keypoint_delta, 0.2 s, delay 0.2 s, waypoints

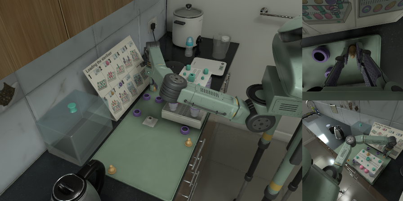R -5 813 1114, 0 100 0, 59 0 81, 19. Base. Camera 1701, -1 64 77, 100 2 0

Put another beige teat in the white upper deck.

R509444494502500505496500497 B500500500
